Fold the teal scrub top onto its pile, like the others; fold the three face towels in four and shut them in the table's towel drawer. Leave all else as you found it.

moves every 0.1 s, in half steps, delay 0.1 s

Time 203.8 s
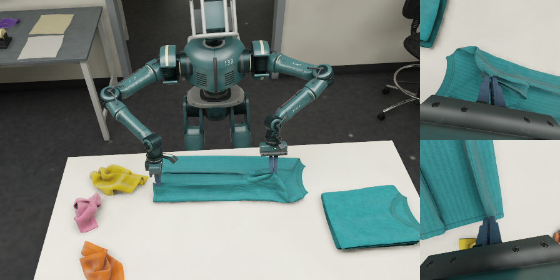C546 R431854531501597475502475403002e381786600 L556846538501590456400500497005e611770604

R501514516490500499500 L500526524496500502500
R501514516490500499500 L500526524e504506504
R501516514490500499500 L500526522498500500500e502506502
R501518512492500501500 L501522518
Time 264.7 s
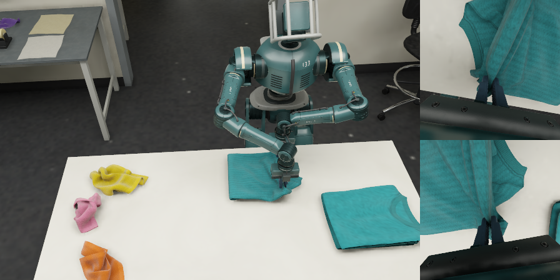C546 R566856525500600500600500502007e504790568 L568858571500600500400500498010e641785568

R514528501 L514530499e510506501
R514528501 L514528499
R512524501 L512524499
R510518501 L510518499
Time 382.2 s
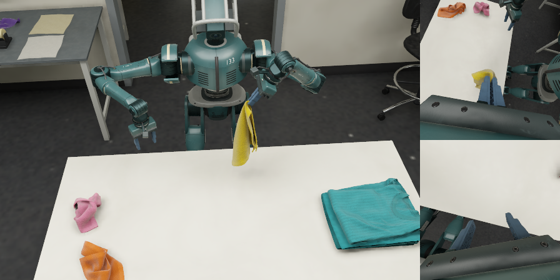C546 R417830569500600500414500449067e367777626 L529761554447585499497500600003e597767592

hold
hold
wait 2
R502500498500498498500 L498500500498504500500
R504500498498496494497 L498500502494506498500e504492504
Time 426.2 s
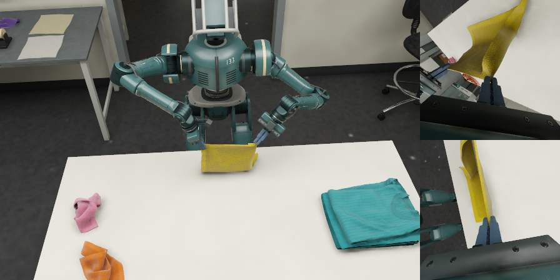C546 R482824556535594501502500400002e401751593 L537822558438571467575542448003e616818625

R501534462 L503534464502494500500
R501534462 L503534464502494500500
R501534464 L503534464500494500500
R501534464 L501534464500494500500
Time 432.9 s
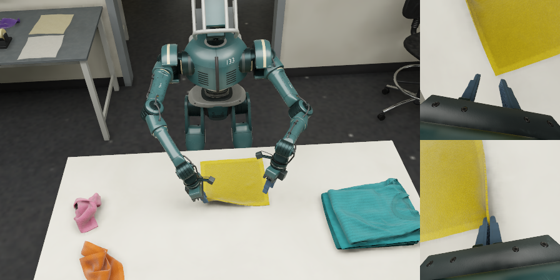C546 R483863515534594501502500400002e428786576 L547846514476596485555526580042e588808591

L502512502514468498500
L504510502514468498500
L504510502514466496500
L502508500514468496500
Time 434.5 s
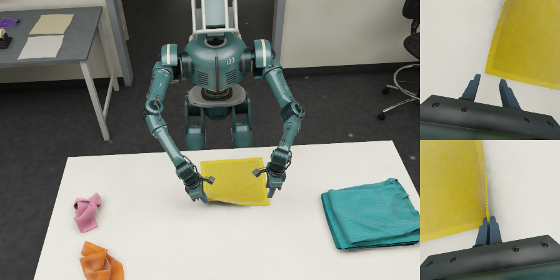C546 R483863515534594501502500400002e428786576 L548852515486599500497500600042e579807586

L494550510500500500497
L494554512
L496552512e506520512
L496544510
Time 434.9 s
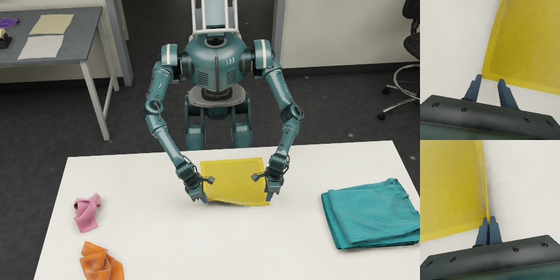C546 R483863515534594501502500400002e428786576 L547862517486599500497500600036e579812588

L498534508
L498520504
L500508502498500500497
hold
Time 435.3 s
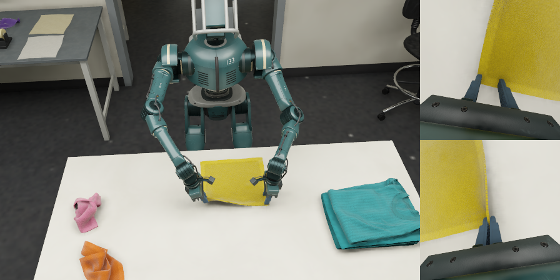C546 R483863515534594501502500400002e428786576 L547869519486599500497500600036e580814590

L500500500500500500500
hold
hold
hold
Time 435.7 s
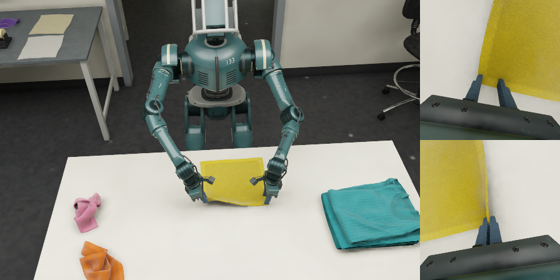C546 R483863515534594501502500400002e428786576 L547869519486599499497500600033e580814590

L500502500
L500504500
L500506500
hold
L500506500
R500500500500498500500
L500508500
hold
L500506500500500500496
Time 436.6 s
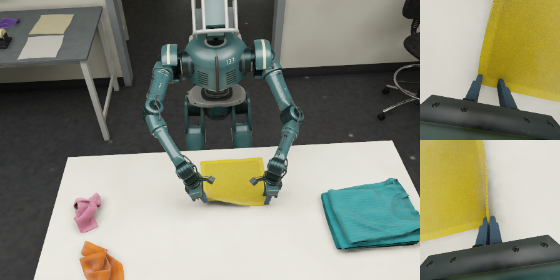C546 R483862515534594501503500400002e428786576 L547869519486599499497500600033e580815590

L500506502
L500508504500500500497
hold
L500508506500500500496
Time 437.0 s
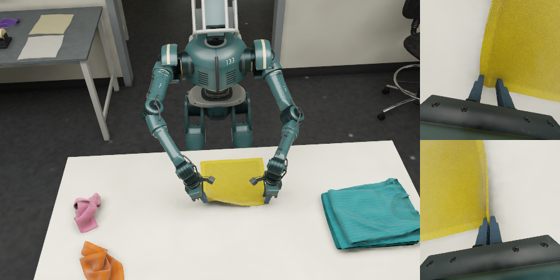C546 R483862515534594501503500400002e428786576 L547869519486599499497501600027e580815590

hold
L502508506502500500497
L502508506
L502508506502500500497
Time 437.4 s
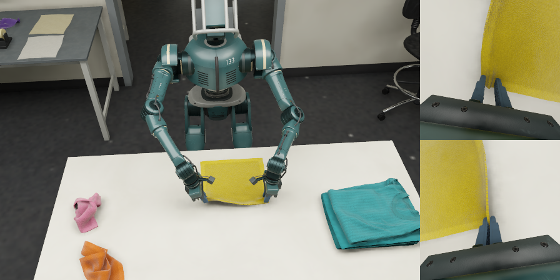C546 R483862515534594501503500400002e428786576 L546869520486599499497501600020e581815590

L500508506
L500508508500500500492
L500508512500500500492
L502508510
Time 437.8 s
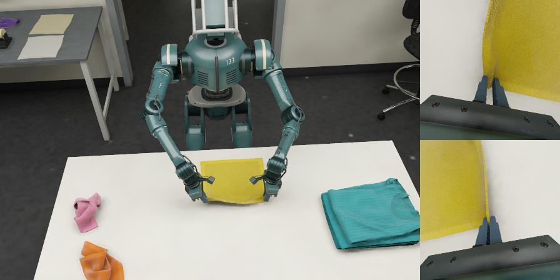C546 R483862515534594501503500400002e428786576 L546869521486599499497501600008e582816591

L502508508502500500495
hold
hold
hold
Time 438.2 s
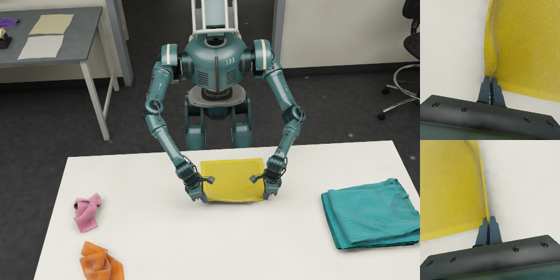C546 R483862515534594501503500400002e428786576 L546869522486599499497501600004e583816592

L502510502
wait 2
R500498502498500500500 L502504504500500500500
R500494506 L502500508498500500500
R500488512498500500500 L502494510
R502486514496500500500e482472502 L500488510496500500500
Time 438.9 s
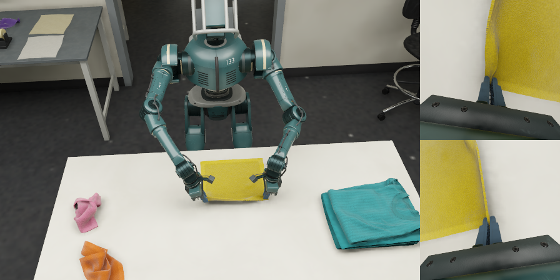C546 R483862516534594500502499400002e427785576 L547869522486599499497501600004e584816592

R500484516 L500482512496500500500
R500480520496498500500 L500478514496500500500
R499478522494498500500 L500472512494500500500
R499476524492500500500 L500472514492500500500
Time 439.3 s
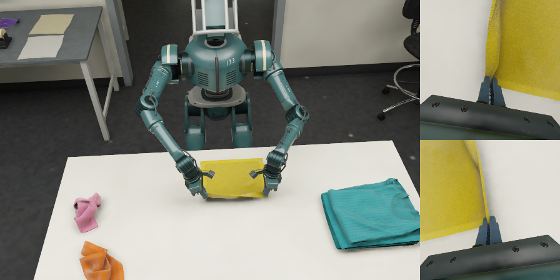C546 R483859519534594497502496400002e423780577 L547866525486599496497504600004e587817594

R499476528492500500500 L500472518492500500500
R499476532492500500500 L499474522492500500500
R499480532490500500500 L499476528490500500500
R499482534488500500500 L499480530488500500500
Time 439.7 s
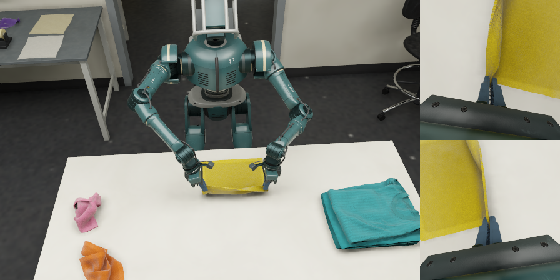C546 R483854525534594492502490400002e416772579 L546860529487599491498509600004e592817598

R499484536488498500500 L499482532488500500500
R499484538488498500500e476468515 L499484532488500500500
R499484538488500500500e472480515 L499482532488500500500
R499484536488500500500e468486517 L497484532488500500500
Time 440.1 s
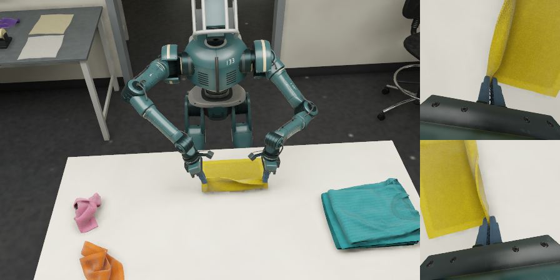C546 R482850532535592484503482402002e411765583 L546856536487597482497518598004e599818603

R499484536488500500500e470490517 L497484532488500500500
R499484536488500500500e470494517 L499484532488500500500
R499486536488500500500e472500515 L499484532486500500500
R499492536488500500500e474508513 L499488532486500500500
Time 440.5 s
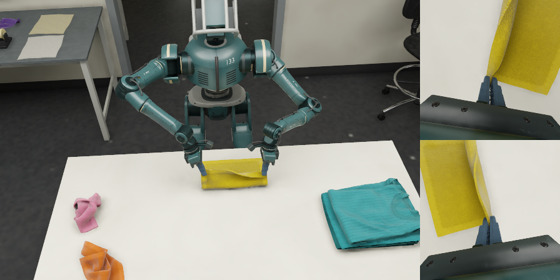C546 R482847540535590475502473404002e405762586 L546852542487596474498526596004e604818609

R499504536486500500500e474518511 L499498532486500500500
R497514534484500500500e476522509 L499508530486500500500
R497516534484500500500 L497512530486500500500
R499518534486500502500 L499512532484500500500
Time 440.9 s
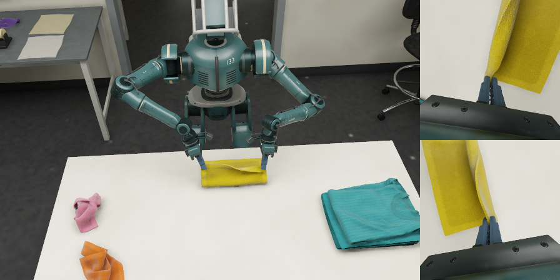C546 R482847548535587466502463407002e399765589 L546852549487592464497536593004e609819615

R499518534486500502500 L499512532484500500500
R499518534484500500500 L499512530484500500500
R497518534484500500500 L497514530486500500500
R499520532486500500500 L499518530488502500500
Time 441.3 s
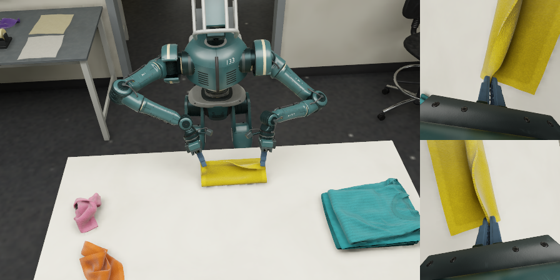C546 R481851555535584457502454411002e396771590 L545854556487588454497546589004e613820623

R501520528490500500500 L501520526490500500500
R499522524492500500500 L499520522492500500500
R499522522492498500500 L500520520492500500500
R500522520492498500500 L500518518492500500500
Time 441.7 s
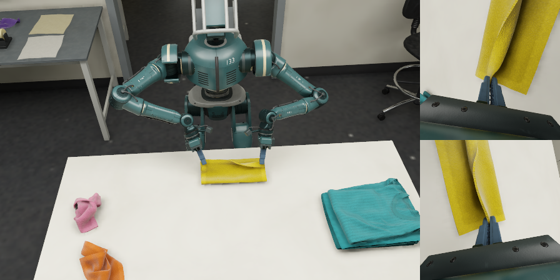C546 R481855561535580451501447415002e394779590 L545858561487584448498552585004e616821629

R500518518494500500500e494536506 L500516516494500500500
R500514516496500500500e492534508 L500514514496500500500
R500512512496500500500 L500512510496500500500
R500510510 L500508508
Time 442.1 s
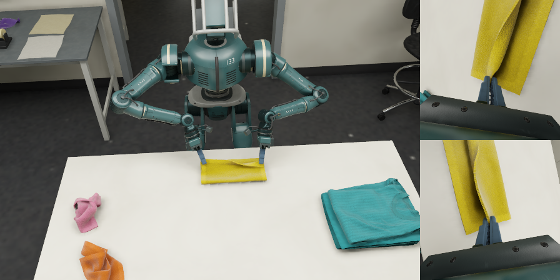C546 R481859565535578448502444417002e393786591 L545862565487582444498556583004e617822633

hold
L500502502
L500500500498500500500
hold
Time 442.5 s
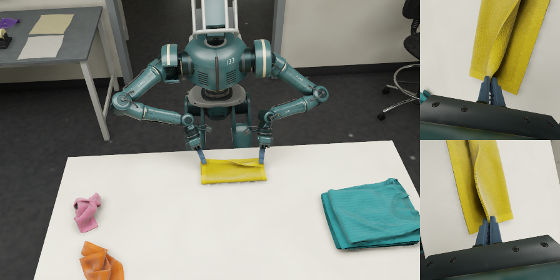C546 R481860566535577447502443418002e393788592 L545863566487582444498557582004e617822634

L500500500
hold
R500500500498500500500
R500504504 L500504504
R500510508 L500506508
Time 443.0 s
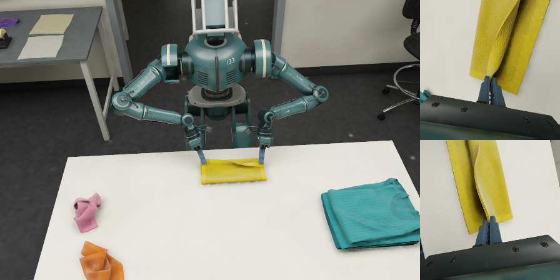C546 R481860566535577447502442418002e393788592 L545863566487581443498557582004e617822634

R498514512 L500508510
R500516512 L500508510
R500514512e498522506 L500510510500500498500
R500512510e492530512 L500508508
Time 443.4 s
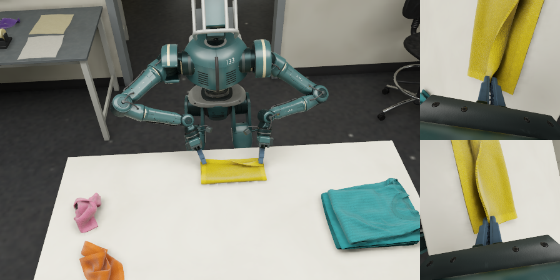C546 R481863568536577447502442418002e393790592 L545865568487581443498557582004e618822636

Re492524512 L500504504
hold
R500500500
hold
hold
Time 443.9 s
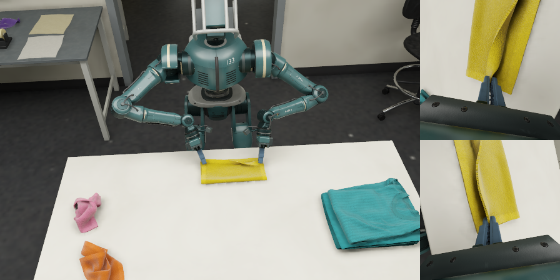C546 R481864569536577446502442418002e392795594 L545865569488581443498557582004e618822636

R500498502500500502510 L500498500500500500510
R500498502500500502513 L500498502498500500511
R500498504 L500496504
R500498504500498500506 L500496506500500502507
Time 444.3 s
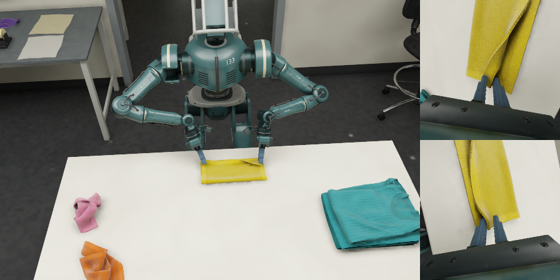C546 R481864570535577447502442418015e392794593 L545865569488581443498558582015e618822636

L500496504
R500498502 L500498504500500500500
hold
hold
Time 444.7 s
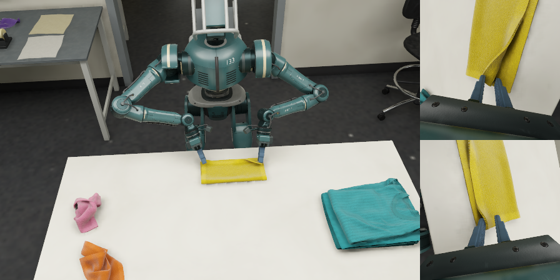C546 R481864570535577447503442418021e391794594 L545864570487581443498557582022e618822637

L498500500
hold
hold
R496494508500500500503 L504492506
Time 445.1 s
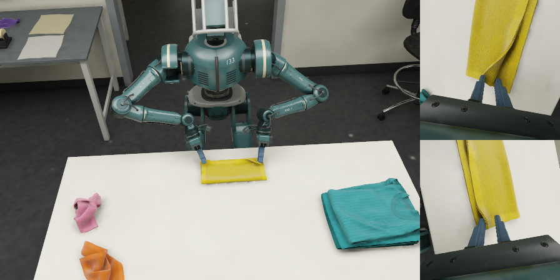C546 R481864570535577447503442418021e391794594 L545864570487581443498557582022e618822637

R494486516500502500505 L508482512500500500504
R489478524 L514474520
R485474526502500498500 L517468524
R477468523506500498500 L521464523504500500500
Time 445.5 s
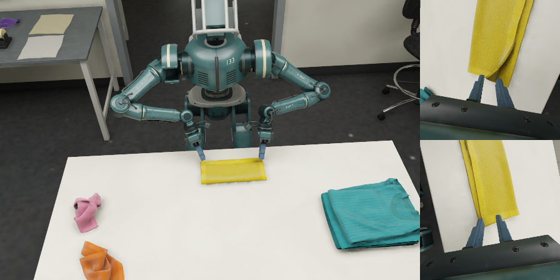C546 R479860574535577447502442418026e390794595 L547860573487581443498558582026e620819638

R476464519508500500500 L522468517508500500500
R484476512 L514480506
R494492504502500500500 L504494500502500500503
hold
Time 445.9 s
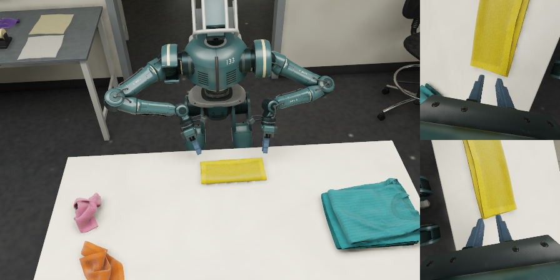C546 R475855578535579450502446416026e384789599 L550855576487583446498555584026e624812640

hold
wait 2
L500500500 E492501
E469505
E436509
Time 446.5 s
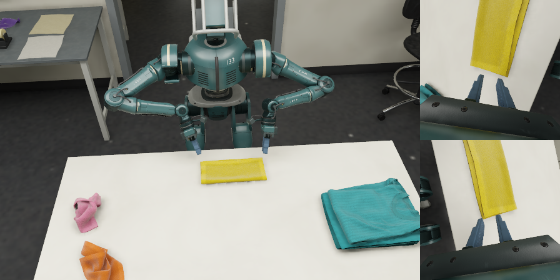C546 R475855578535579450502446416026e384789600 L550855576487583446498554584029e624812640

E402514
E377517
E367519
E372518
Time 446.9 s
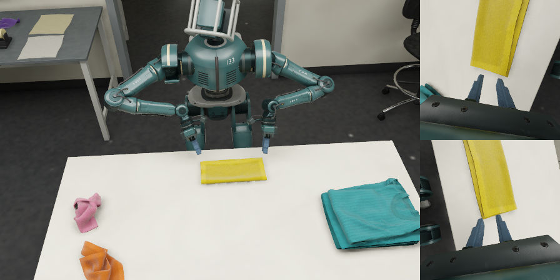C546 R475855578535579450502446416026e384789600 L550855576487583446498554584029e624812640

E395515
E429510
hold
hold
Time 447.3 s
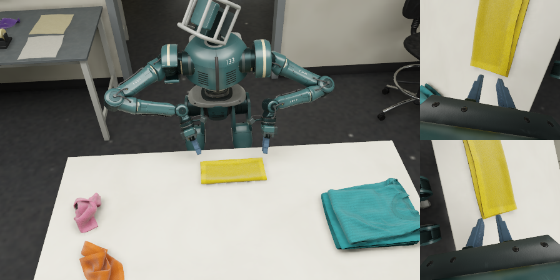C546 R475855578535579450502446416026e384789600 L550855576487583446498554584029e624812640

hold
hold
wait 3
B495500500
B482501499
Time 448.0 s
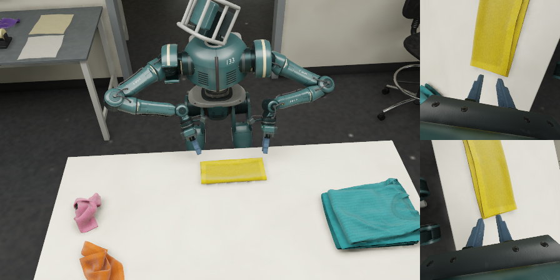C546 R475855578535579450502446416026e384789600 L550855576487583446498554584029e624812640

B466502499
B453503499
B445503499
B442503498
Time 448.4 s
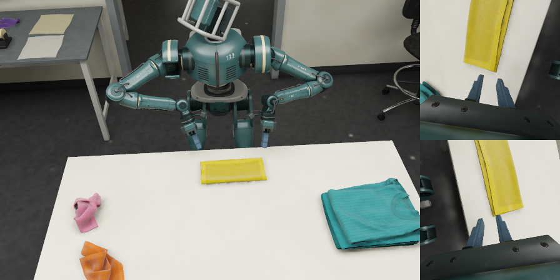C546 R475855590535579450502446416026e384789612 L550855588487583446498554584029e624812651

B445503498
B453503498
B465502499
B481501500
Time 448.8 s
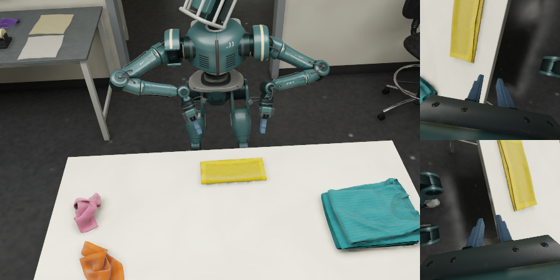C546 R476855613535579450501446416026e385789636 L551855611487583446499555584029e625812674

hold
hold
hold
hold
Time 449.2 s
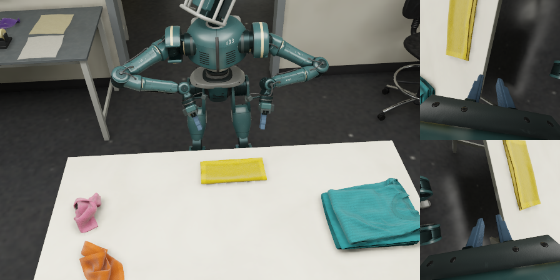C546 R476855617535579450501446416026e385789640 L551855615487583446499554584029e625812679

hold
hold
E503499
E518492
E541481
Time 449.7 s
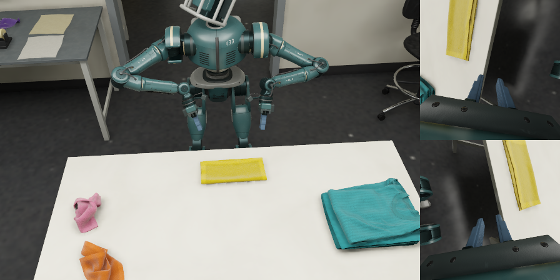C546 R476855617535579450501446416026e385789640 L551855615487583446499554584029e625812678

E559472
E558473
hold
hold
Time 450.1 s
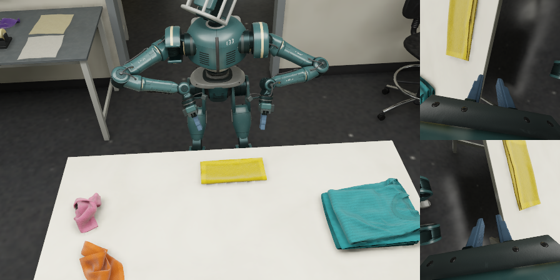C546 R476855617535579450501446416026e385789640 L551855615487583446499554584029e625812678

hold
hold
hold
hold
hold
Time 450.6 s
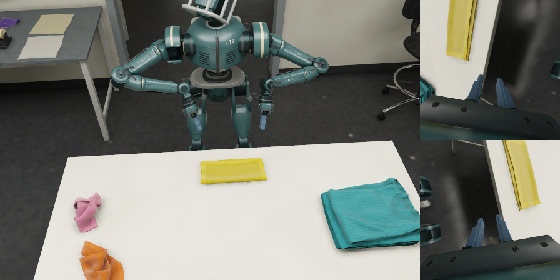C546 R476855617535579450501446416026e385789640 L551855616487583446499554584029e625812678

R488506501497500499507
R477512501493500500500
R479512502e475528534
R487508502497500499500e477542540
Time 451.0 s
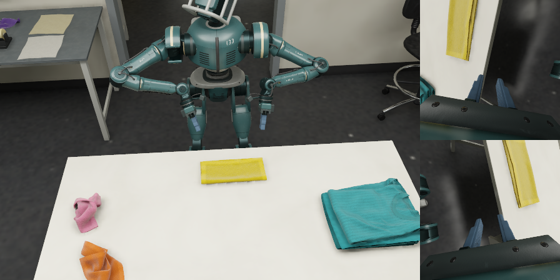C546 R473856618535577447501443418033e383790643 L551855616487583446499554584029e625812678

R486508500497500499500e475542546
R488506501496500501500e478550549
R498504501496498498500e485566556
R497506502496498498500e488576568
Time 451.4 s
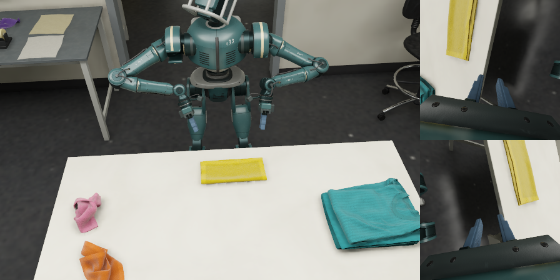C546 R471857618535576446501442419033e378799652 L551855616487583446499555584029e625812678

R483508500497500502500e489574580
R478508500495500503500e494568584
R486508500496500501500e504568584
R483508500496502501500e512568589
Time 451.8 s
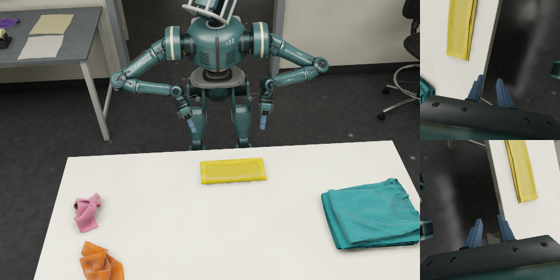C546 R468859618535575444502439420033e376814667 L551855615487583446499555584029e625812678

R480508499496502501500e516560588
R483508500496500501500e519552581
R481508501494502502500e523546576
R480510499494502502500e522534567
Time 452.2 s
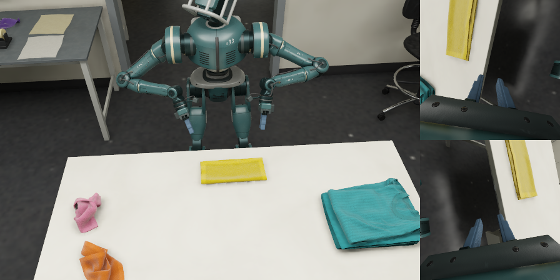C546 R464861618535573442502437422033e379826685 L551855616487583446499554584029e625812679

R481510501e517520556
R480510499494500499503e514514553
R461520500490502500500e516508581
R441530502484502501500e514494602
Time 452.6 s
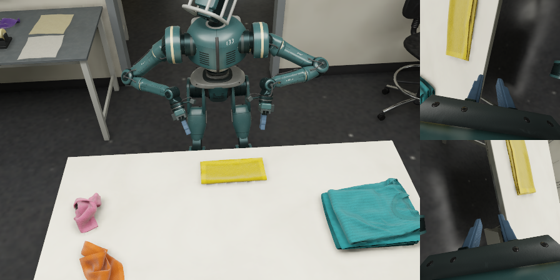C546 R460863617534571438501434425036e383831698 L551855616487583446499554584029e625812678

R425536503481502503500e505474600
R419540502479500502500e507468589
R419540502479500502500e515474579
R417540503478502503503e519480567
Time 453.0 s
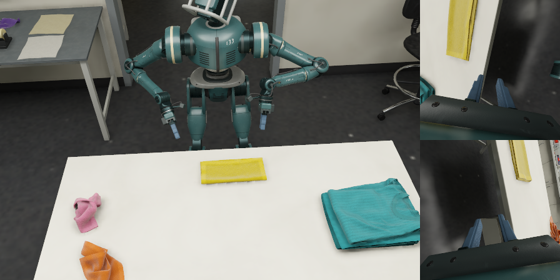C546 R444871618533563429502425434036e384827717 L551855615487583446499555584029e625812678

R417540503477502501500e512482550
R416540501477502501500e500480529
R416538501478502503500e485474506
R416538501478502503500e470468484
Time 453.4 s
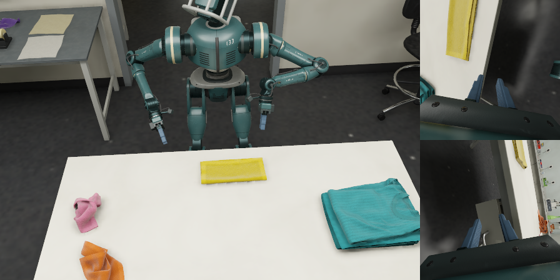C546 R426879618531551420502415447039e386822728 L551855616487583446499554584029e625812678

R416540501479502502500
R416538501478502500503
R418536500477502501500
R417538503478502503500e484502458
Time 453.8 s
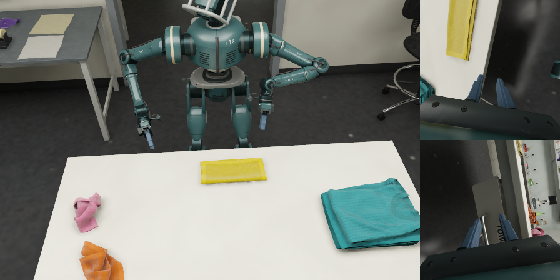C546 R408888619530538412503408461042e379816722 L551855615487583446499555584029e625812678

R422536502479502502500
R426532502482502502500
R436530502484500501500e502524464
R443526502487500502500e501522463
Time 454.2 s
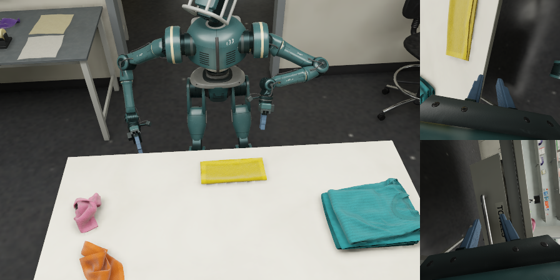C546 R392895619528525407504403475042e377818714 L551855616487583446499554584029e625812678

R452520501488502501500e506522469
R465516502491502501500e509520477
R479510502e504514485
R491504501498500501500
